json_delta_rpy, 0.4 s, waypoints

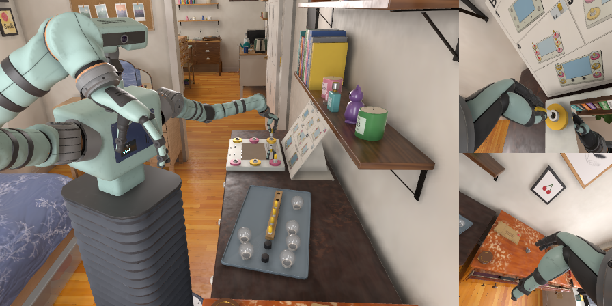R 452 -329 494, 0 0 -100, 100 0 0, 81, tips 13 -10 103, 18 89 104, 3 90 105. L 245 825 92, -3 1 -100, -49 -87 1, 6, tips 13 -27 104, 18 -45 106, 4 -45 105. Base. Camera 810 -661 713, -44 79 -43, 88 48 -2

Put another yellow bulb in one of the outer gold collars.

{"right": {"position": {"x": 0.5, "y": 0.3, "z": -0.1}, "rotation": {"roll": 0.1, "pitch": 0.0, "yaw": 0.0}}, "left": {"position": {"x": -0.2, "y": 0.0, "z": -23.5}, "rotation": {"roll": 0.0, "pitch": 0.4, "yaw": 0.0}, "grip": 0.00, "thumb": {"thumb_x": 1.6, "thumb_y": -4.2, "thumb_z": -1.6}, "index": {"index_x": -1.1, "index_y": 3.9, "index_z": -1.1}, "middle": {"middle_x": 0.1, "middle_y": -0.4, "middle_z": -0.5}}}
